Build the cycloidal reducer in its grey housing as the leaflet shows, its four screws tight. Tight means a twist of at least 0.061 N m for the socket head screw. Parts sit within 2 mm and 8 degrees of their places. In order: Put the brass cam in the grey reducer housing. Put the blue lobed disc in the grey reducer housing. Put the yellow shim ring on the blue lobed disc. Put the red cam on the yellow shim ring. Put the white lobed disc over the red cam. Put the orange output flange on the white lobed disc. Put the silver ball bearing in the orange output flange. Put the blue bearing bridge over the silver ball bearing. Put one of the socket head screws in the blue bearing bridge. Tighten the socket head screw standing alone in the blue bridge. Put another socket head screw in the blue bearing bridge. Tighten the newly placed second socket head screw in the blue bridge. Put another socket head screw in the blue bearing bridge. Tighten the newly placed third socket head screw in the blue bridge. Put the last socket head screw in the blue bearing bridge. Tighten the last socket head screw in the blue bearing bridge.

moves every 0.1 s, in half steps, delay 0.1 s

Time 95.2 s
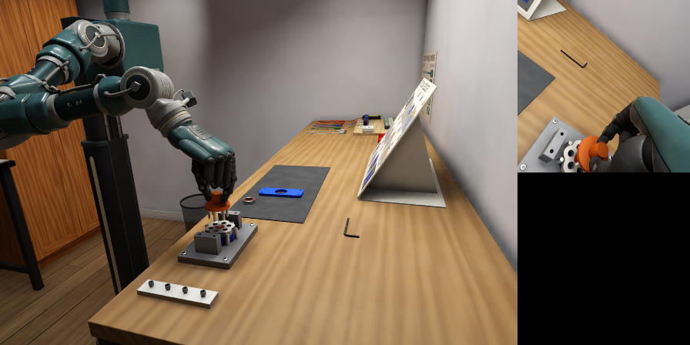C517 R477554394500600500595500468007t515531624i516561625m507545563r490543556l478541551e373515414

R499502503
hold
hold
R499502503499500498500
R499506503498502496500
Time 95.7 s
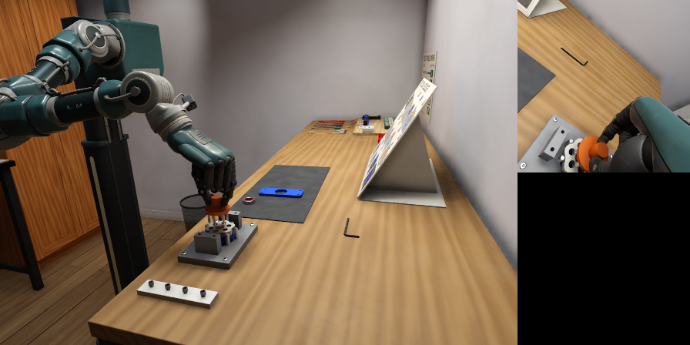C517 R477555394500600499595500468007t515531624i516561625m507545563r490543556l478541551e373515414

R498508501
R498508501
R499508503500502500500
R499506503
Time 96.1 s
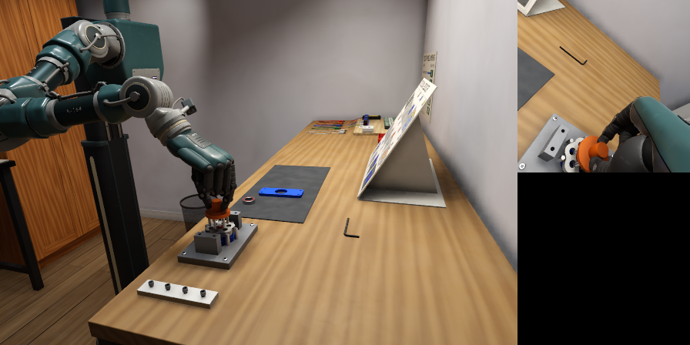C517 R477557394502600499594498467007t515531624i516561625m507545563r490543556l478541551e372516415

R499504503
R499504503
R499508503
R499510503
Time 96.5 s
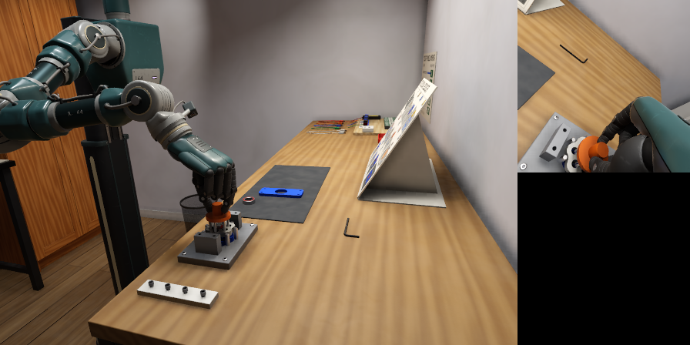C517 R477559394502600499594498466007t515531624i516561625m507545563r490543556l478541551e372516415

R499510503
R499508503t502513496
R499508503
R499508503
